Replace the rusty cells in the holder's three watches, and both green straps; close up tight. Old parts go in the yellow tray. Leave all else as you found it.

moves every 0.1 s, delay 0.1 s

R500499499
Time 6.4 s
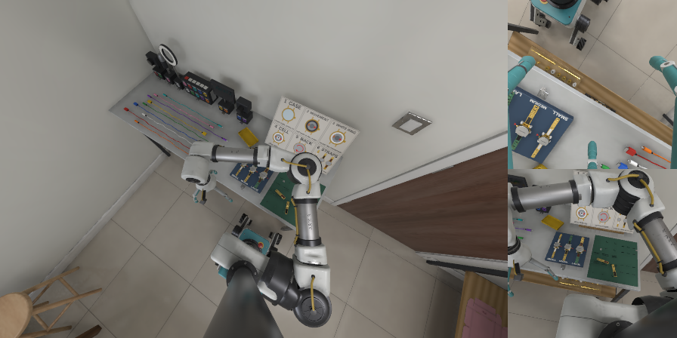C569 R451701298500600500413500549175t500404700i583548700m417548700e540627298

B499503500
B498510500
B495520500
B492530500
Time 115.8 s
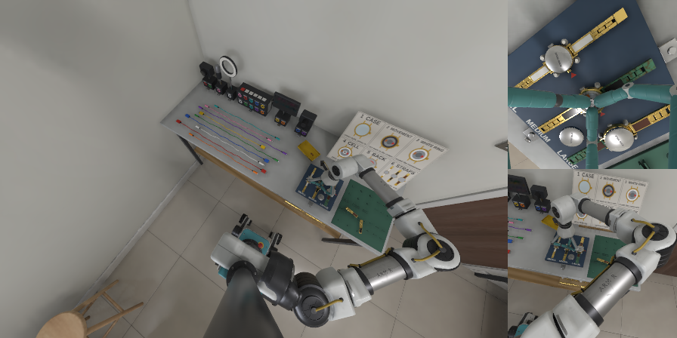C568 R592735314500600500599500489008t500490666i509505666m491505666e629638236

hold
hold
R498497500
R498494500
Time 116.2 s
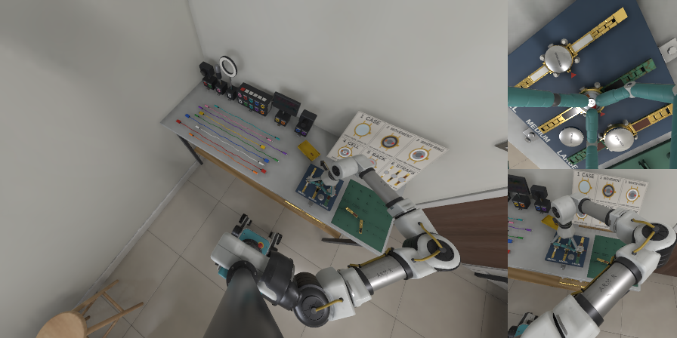C568 R592735314500600500599500489011t500488666i510506666m489505666e629638236

R498489500i501501500m499501500
R499484500t500499501i501501501m499501501
R499484499
Rt500498501
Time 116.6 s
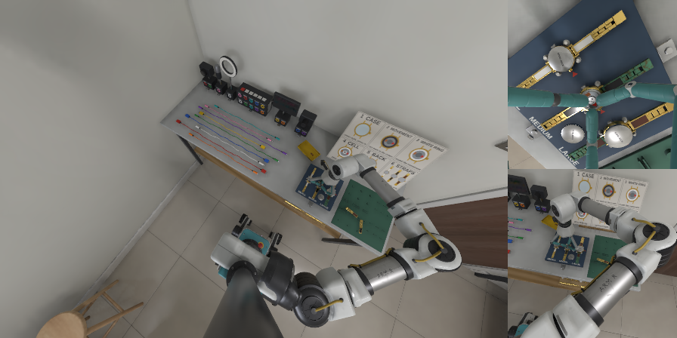C568 R592730314500600500599500489013t500487666i511507667m489506667e629637235

Rt500499501
R499498500
hold
hold
R498499493t500497500i503502500m497502500
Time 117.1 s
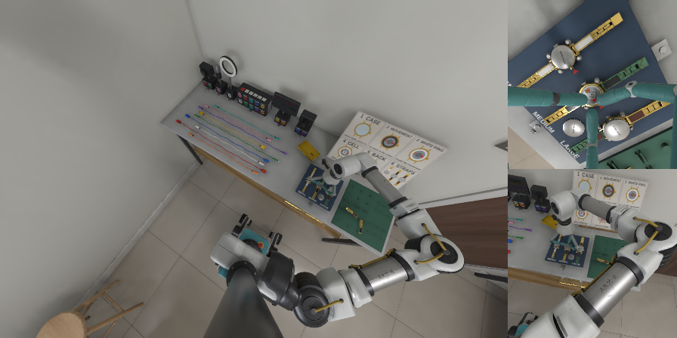C568 R592729314500600500599500489014t500486667i511507667m488506667e629636235

R498499486t500492500i508504500m493505500
R498499476t500489500i510506500m490506500
R497499469
R497501465e508499469
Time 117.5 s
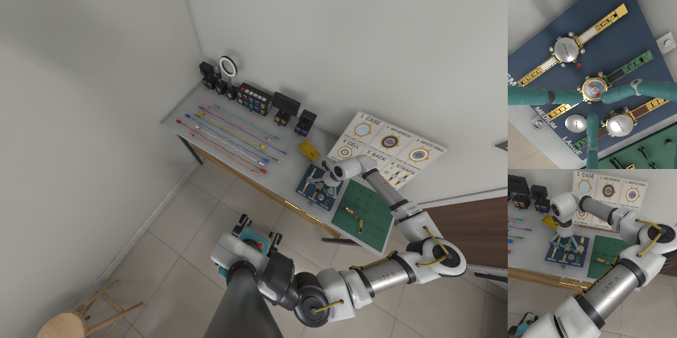C568 R592730307500600500599500489036t500476668i521512667m479512667e631637230

R497503466
R497506473
R497509482
hold
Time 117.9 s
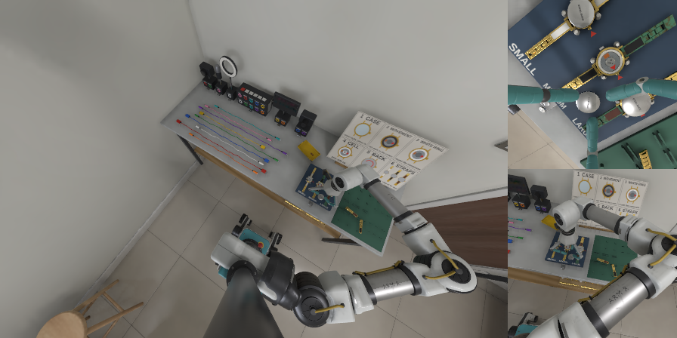C568 R592731299500600500599500489038t500475668i522513667m478513667e633637223

hold
R499500499
hold
hold
hold
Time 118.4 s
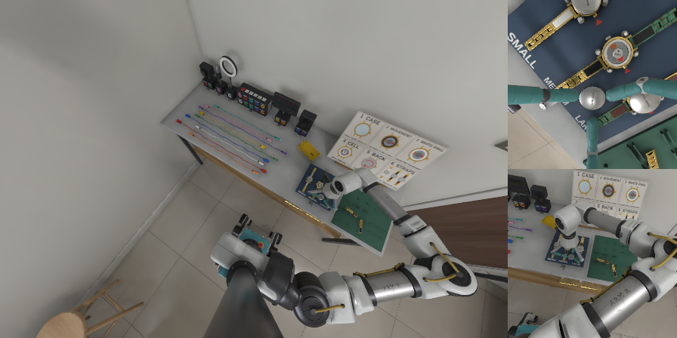C568 R591733297500600500599500489038t500475668i522513667m478513667e633637222

R498503500
R498507500
R498509500
R499508500
R499505500
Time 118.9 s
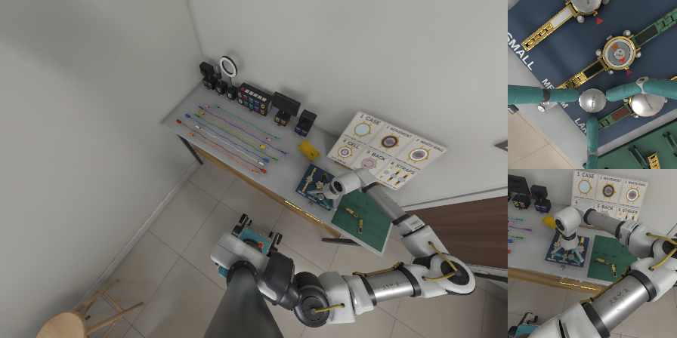C568 R591735297500600500599500489038t500475668i522513667m478513667e633639223

R499503500
Rm500500501
hold
Rt500504500i496497500m503498501
hold
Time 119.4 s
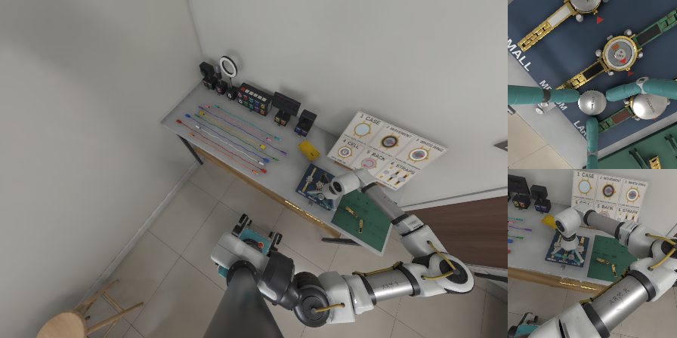C568 R592736298500600500599500489037t500476667i522513667m478513666e633639223

Rt500504500i496498500
Rt500500501i500501500m503498501
Rt500499501i501500500m504498501
Rt500502499i496497498m503498498
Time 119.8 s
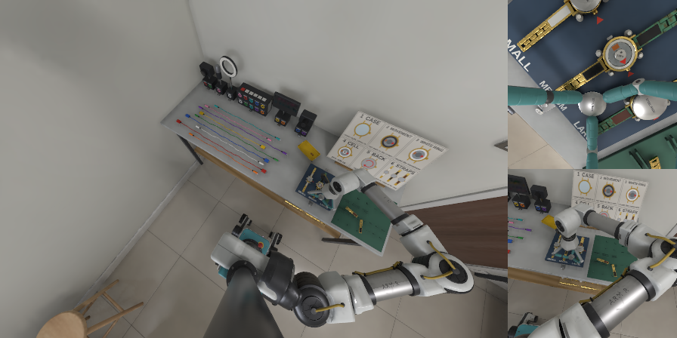C568 R592736298500600500599500489030t500480667i519512667m481511667e633639223

Rt500503499i494496498m504498498
Rt500504499
R498499500
R498498500
R498495500
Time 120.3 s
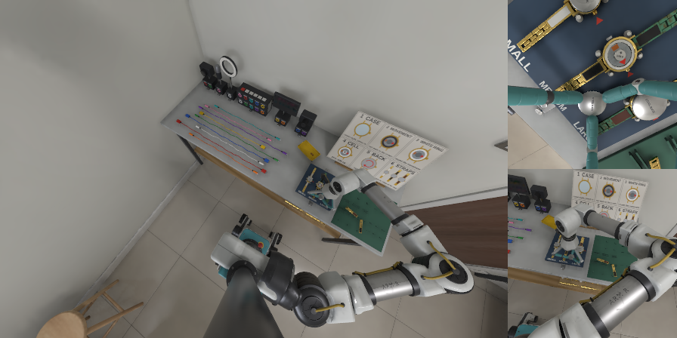C568 R591736298500600500599500489028t500481666i518510667m482511667e633639223

R499492499
R499489499t500503499i495497498m505497498
R499487499t500504498i494497497
R498488500i494496497m506496497
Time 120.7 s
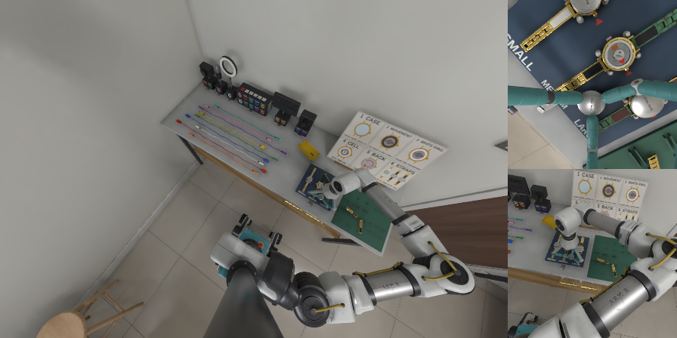C568 R591734298500600500599500489027t500481667i517510667m482511667e633638222

Rt500505497i493496496m507496496
hold
R499498499
hold
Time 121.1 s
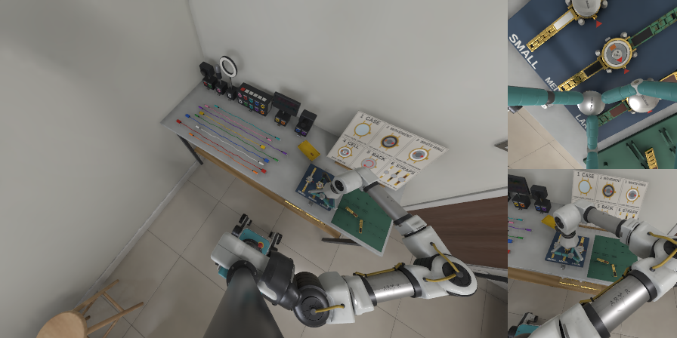C568 R591732298500600500599500489027t500481666i517510667m482511667e633637222

hold
R499495505500490500500
R499492511500480500500
R499491522500472500500
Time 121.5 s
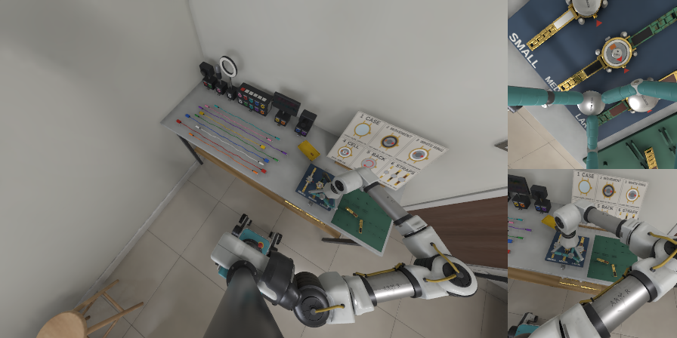C568 R591731298500600500600500495027t500481666i517510667m482511667e632637223

R500494530500470500500e494498525
R500497535500470500500e493497528
R500500535500470500500e492502530
R499504528500472500500e494504523
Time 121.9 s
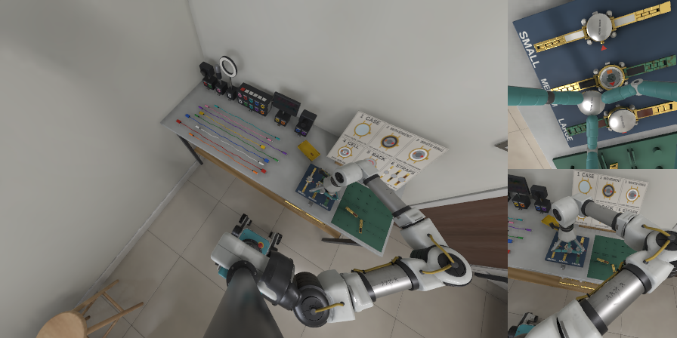C568 R592729308500600500596500528027t500481666i517510667m482511667e630636232

R499508519501475500500
R500510509501483499500
R499510503
R499507501
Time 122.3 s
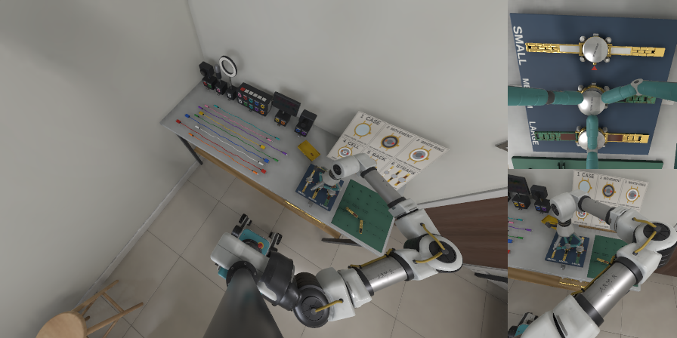C568 R592732314500600500585500553027t500481666i517510667m482511667e629638236

R499504500
R499501500500500500500
Rt500506498i492494496m509495496
Rt500507497i491494495m510494495
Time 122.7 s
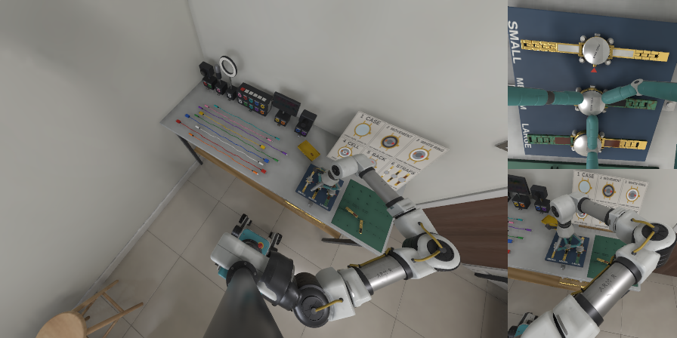C568 R592733314500600500584500554027t500481666i517510667m481511667e629638236

Rt500508496i490493494m511494494
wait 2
R499500499500525500500t500512494i485490491m516491491
R498500498500550500500t500514493i483489490m518490490
R498500498500569500500i482489489e500498499
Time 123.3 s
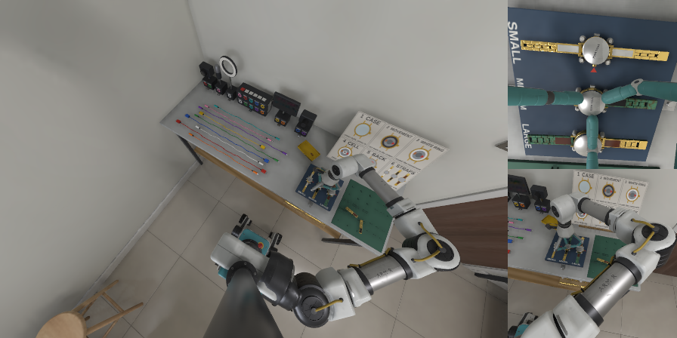C568 R592733314500600500590500543027t500481666i517510667m482511667e629638236

R498500499500575500500
R498500499500577500500t500513493i482489489
R498500499500578500500i483489490m517489490e500496499
R498500499500578500500
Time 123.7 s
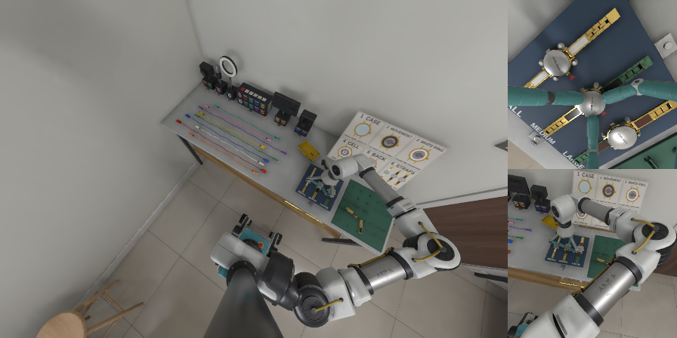C568 R592734314500600500592500461027t500481665i517510667m482511667e629637237

R498500499500578500500
R498500499500578500500
R498500500500578500500e499496501
R498500500500578500500
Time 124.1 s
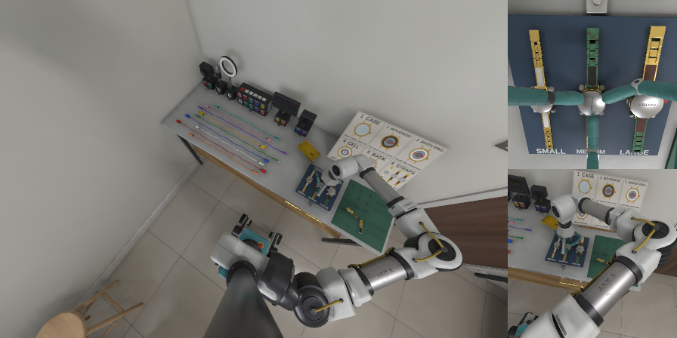C568 R592734314500600500516500401027t500481666i517510667m482511667e629636237

R498500500500578500500
R498500500500578500500
R498500500500578500500e499496501
R498500500500578500500
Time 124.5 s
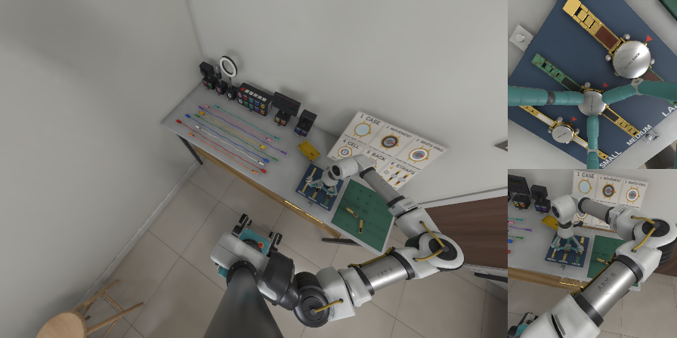C568 R592734314500600500434500425027t500481666i517510667m482511667e628635237

R498500501500578500500
R499500501500578500500e498495503
R499500500500578500500
R499500500500578500500
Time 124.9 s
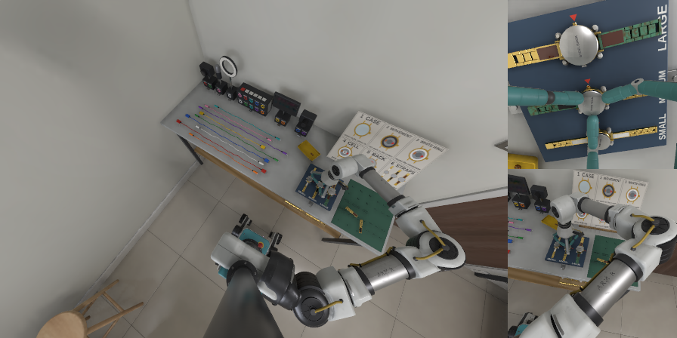C568 R592734314500600500400500505027t500481666i517510667m482511667e628632238

R499500500500574500500t500510496i486492493m513492493
R499500500500553500500t500503499i495497498m505497498e499497501
R499500500500530500500t500499500i500500501m500501500
Ri501501500m499501500
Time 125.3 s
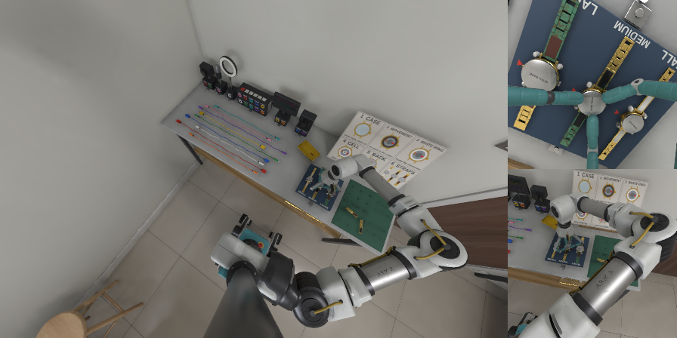C568 R592734314500600500424500565027t500481666i517510667m482511667e627631238

Rt500498500i502501500m498501500
Rt500497500i503502500m497501500
R499500500500500500500t500497500m498501500
Rt500497500
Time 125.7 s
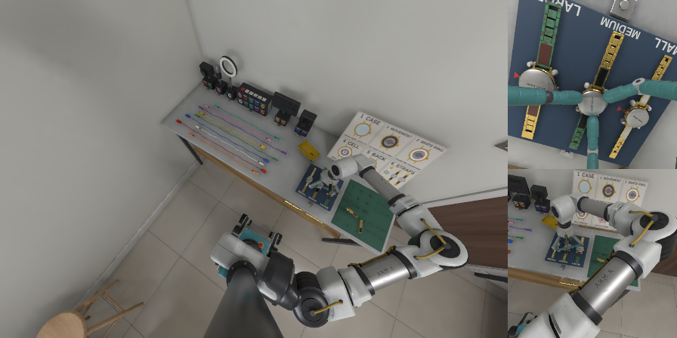C568 R592734314500600500426500568032t500478665i520511667m480512667e627631238

R499499499500496500500t500499500
R499498499500475500500i501501500
R499498499500451500500t500499501
R499498500500433500500t500499502m499500501e502506498
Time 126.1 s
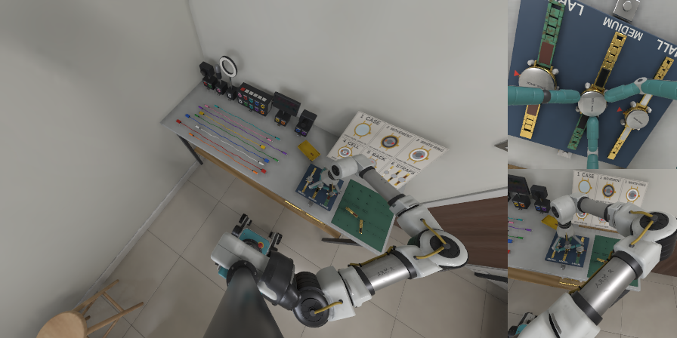C568 R592734314500600500413500549035t500477666i521512667m479513667e628632238

R499499500500426500500
R499499500500424500500i500500501
R498499500500423500500
R499499499500423499500t500499500e502507498
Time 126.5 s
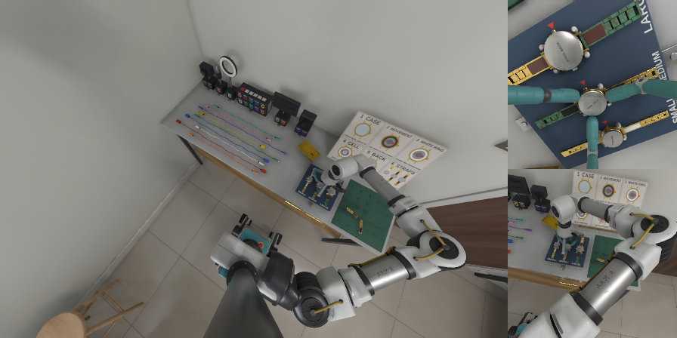C568 R592734314500600500406499466037t500476667i521513668m478513668e628634237

R498499499500423499500
R498499499500423500500e501504499
R499499500500423500500
R499498500500423500500
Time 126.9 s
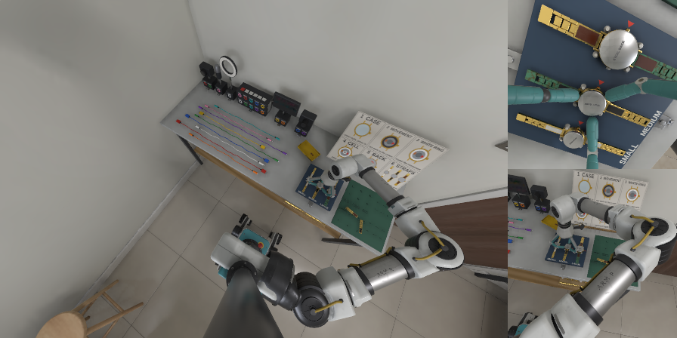C568 R592734314500600500457500410037t500475667i521513668m478513668e628635237

R499499500500423500500e502505497
R499499499500423500500
R499499499500423500500
R499499500500423500500e501505499
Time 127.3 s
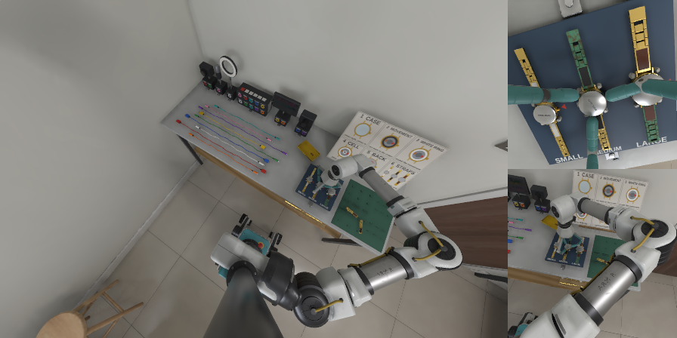C568 R592734314500600500553500415037t500475667i521513668m478513668e629637237

R498499500500423500500
R499499500500423500500
R499499500500423500500e501505499
R499498499500423500500
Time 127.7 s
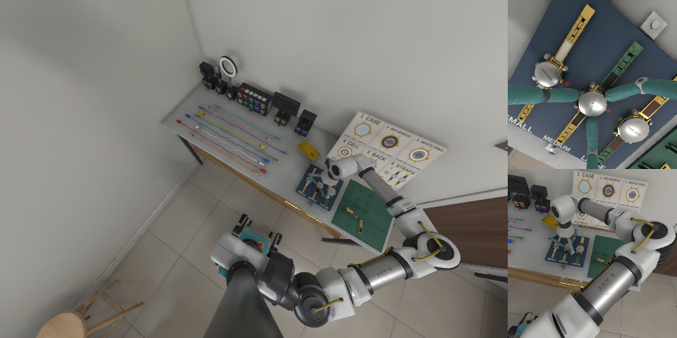C568 R592734314500600500597500477037t500475667i521513668m478513668e629638236

R499498499500427500500t500503500i497498500m503498500
R498498499500447500500t500505500i495497500m504497500
R499499499500471500500t500505500m505497500
Rt500501499i498499499m502499499
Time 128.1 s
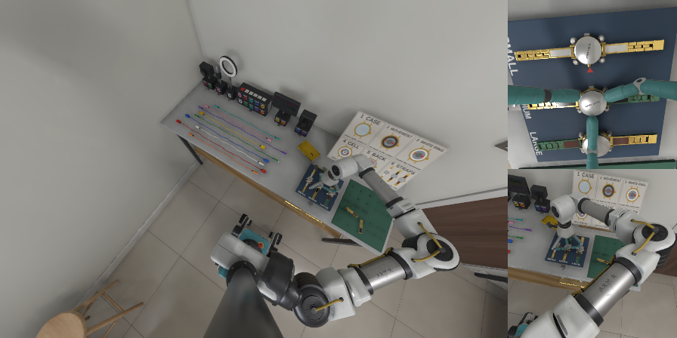C568 R592734314500600500587500549031t500478668i519511668m481511668e629639236

Rt500503498i495496497m505498497
hold
Rt500504499i494496497m505498498
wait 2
R498500500500525500500t500502499e500499500
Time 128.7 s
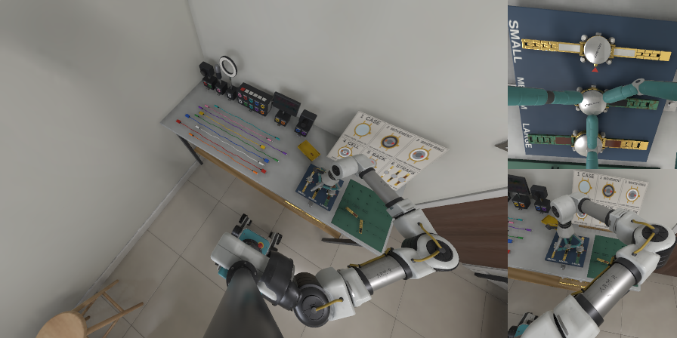C568 R592734314500600500584500554028t500481666i518511667m482510667e629639236

R498500500500549500500
R498500500500569500500e500496499
R498500499500575500500m505497498
R498500499500577499500
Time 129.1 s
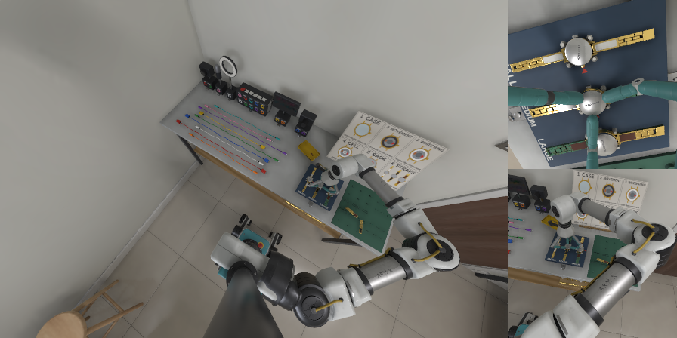C568 R592734314499600500600501492028t500481666i518510667m482511667e629638236

R498500500500578499500e499498502
R498500500500578499500
R498500500500578500500e499496501
R498500500500578500500
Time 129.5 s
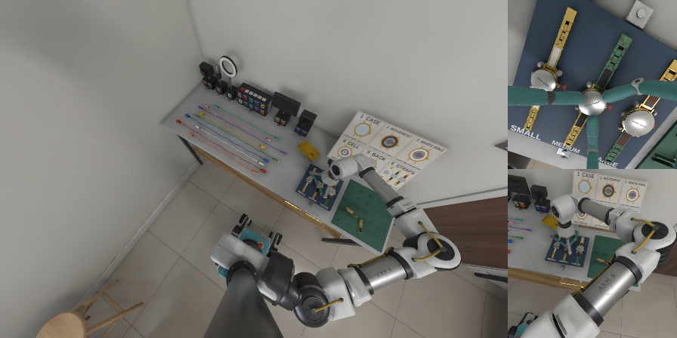C568 R592734314500600500566500425028t500481666i518510667m482511667e629637237

R499499500500578500500
R499499500500578499500e500496499
R499500500500578499500
R498500500500577499500
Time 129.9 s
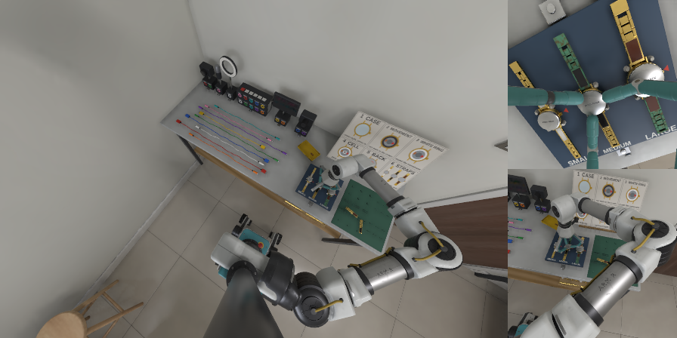C568 R592734314500600500482500402027t500481666i518510667m482511667e628635237

R499500500500577500500e499496501
R499500500500577500500
R499500500500577500500
R499499500500577500500e499495500
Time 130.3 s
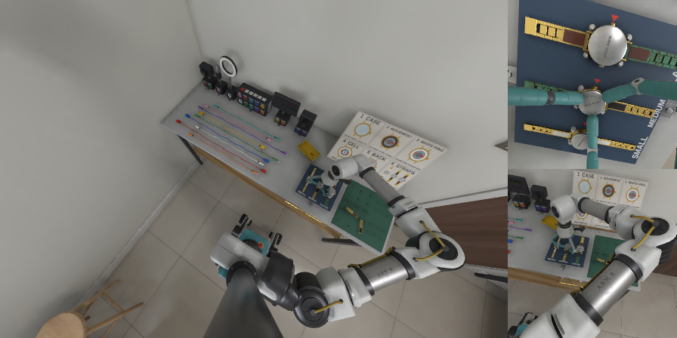C568 R592734314500600500412500452027t500481666i518510667m482510667e628633237

R499499500500577500500
R499499500500577500500
R499500500500573500500e499496501
R499500499500553500500t500501500i497499498m503498498
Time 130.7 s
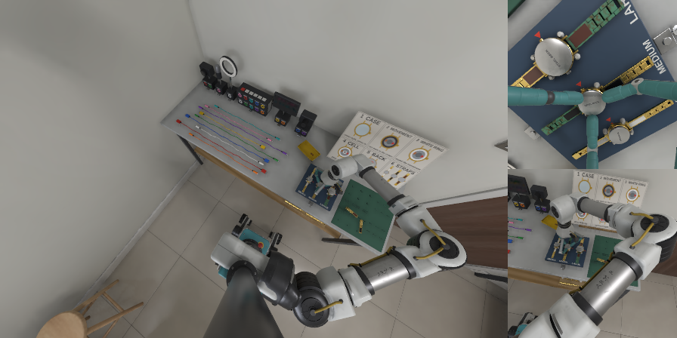C568 R592734314500600500407500537027t500481666i518510667m482510667e628632238

R499499499500529500500t500497501i501501500m499500500
Rt500494501i503503500m497502500
Rt500494502i504503501m496502501
hold
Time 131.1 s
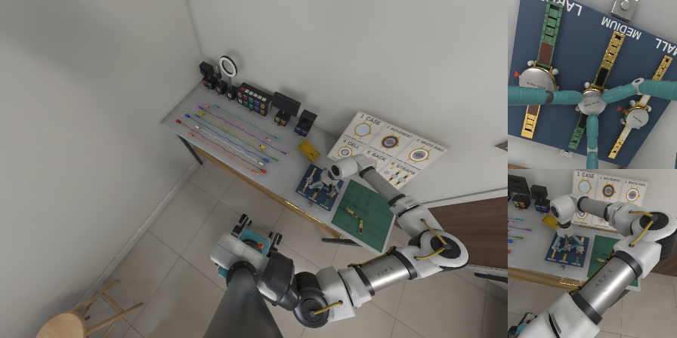C568 R592734314500600500426500568033t500477667i520512667m480511667e627630238

R499499500500496500500
R499499500500475500500
R499499500500451500500
R499499500500433500500e502507498
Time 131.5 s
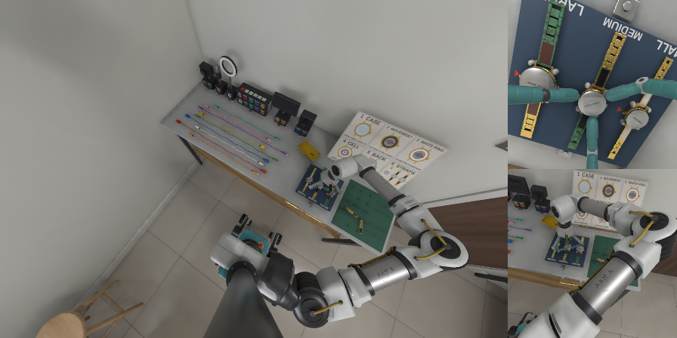C568 R592734314500600500418500557038t500475668i522513668m478512668e627631237

R499499500500426500500
R499498500500424500500
R498499499500423500500e502507498
R499499499500423500500
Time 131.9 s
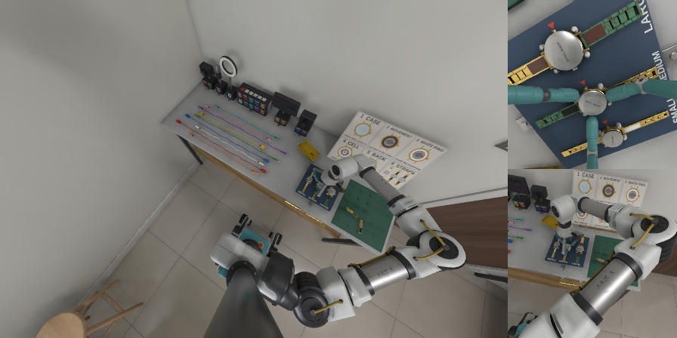C568 R592734314500600500403500476038t500475668i522513668m478512668e628634237

R498499500500423500500
R498499500500423500500e501504499
R499499500500423500500
R499498500501423500500
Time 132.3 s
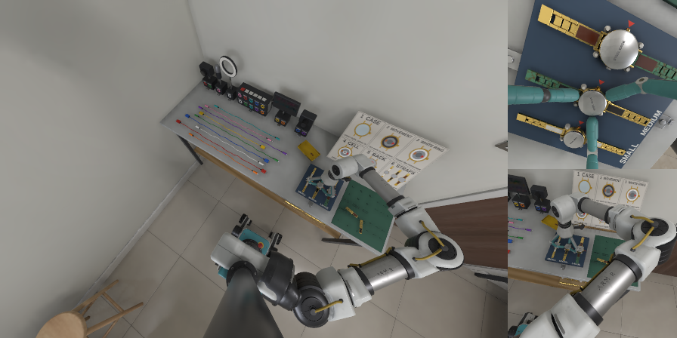C568 R592734314500600499467499405038t500475668i522513668m478512668e628635237

R499499499501423500500
R499499499500423500500e502505497
R499499499500423499500
R498498500500423499500
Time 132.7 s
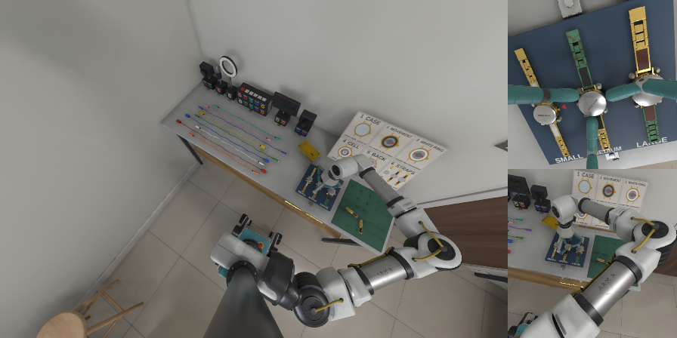C568 R592734314500600500543500410038t500475668i522513668m478512668e629637237

R498499500500422500500e502505497
R499499499500423500500
R499499500500423500500
R499498500500423500500e501505499
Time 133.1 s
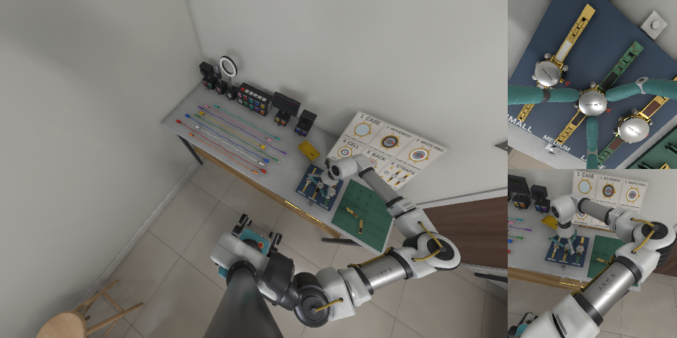C568 R592734314500600500597500477038t500475668i522513668m478512668e629638236

R499499500500427500500t500503500i497498500m503499500
R499499499500447500500t500505500i495497500m505497500
Rt500505500
Rt500503498i497498498m503498498
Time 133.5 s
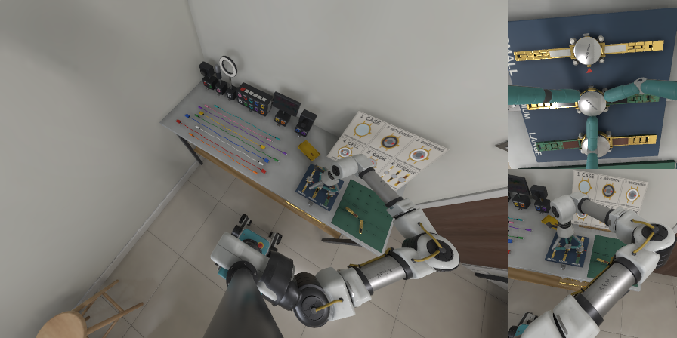C568 R592734314500600500587500550031t500478668i519511668m481511668e629639236

Rt500503497i496497497m505498497
hold
Rt500501500
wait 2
R498499500500522500500i496498498
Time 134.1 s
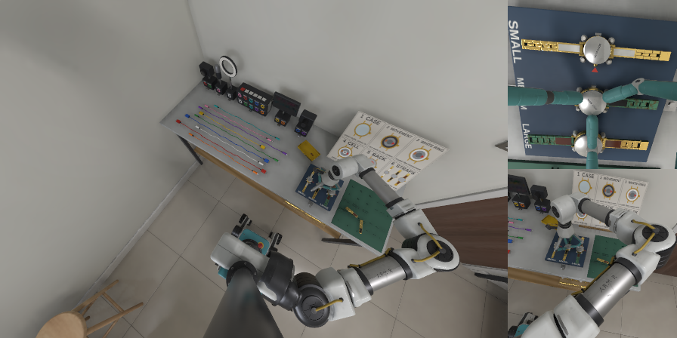C568 R592734314500600500585500553028t500480666i518511667m482510667e629639236

R498499500500545500500e499497501
R498499500500563500500i495498498
R498499500500569499500
R499500499500571499500
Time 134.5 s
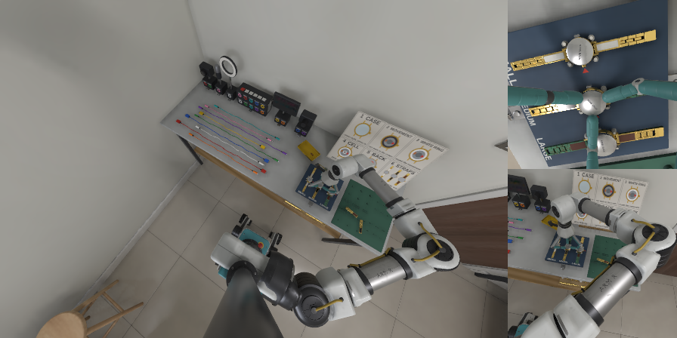C568 R592734314500600500600500497028t500480666i518510667m482511667e629638237

R499499500500571499500e500497500
R499499500500571500500
R498499500500571500500
R498499500500571500500i495499498e499496501
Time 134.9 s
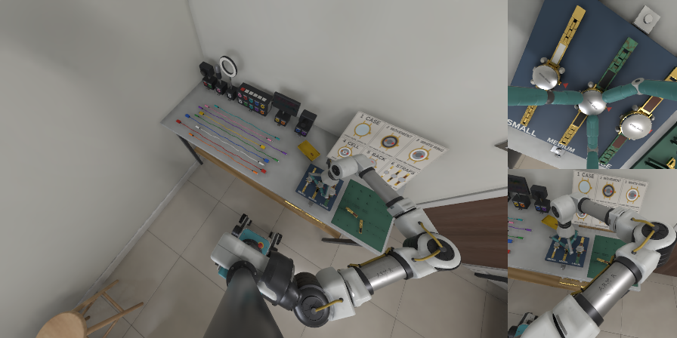C568 R592734314500600500573500432028t500480666i518510667m482511667e629637236

R498499500500571500500
R499499500500571499500
R499500500500572499500
R499501500500573500500e499497501
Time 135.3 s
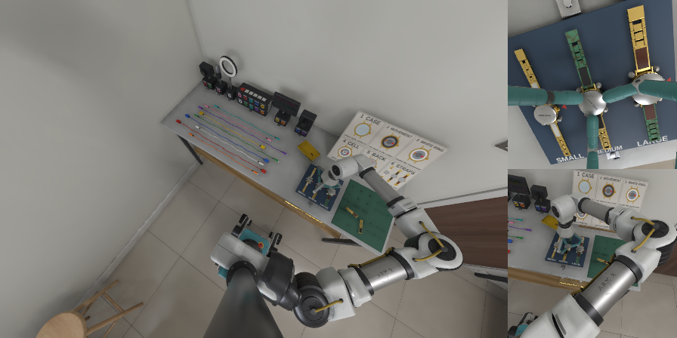C568 R592734314500600500490500400028t500480666i518510667m482511667e628636237

R499502500500575500500
R499503500500576500500m504498498
R499503500500576500500e499498502
R499502500500576500500t500500501i494499498
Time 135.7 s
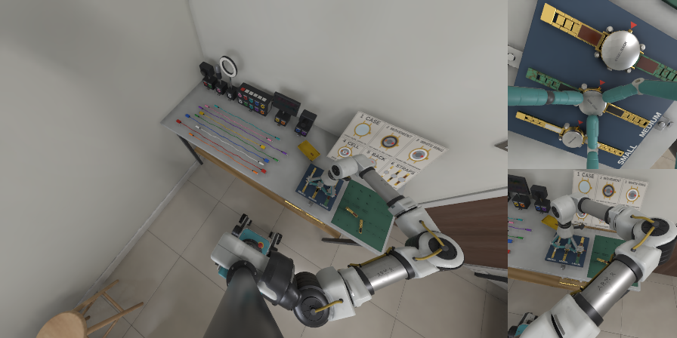C568 R592734314500600500424500435028t500481666i518510667m482511667e628634238

R499502499500576500500
R499502500499571500500e499498502
R499502499499563500500
R499502499500550500500
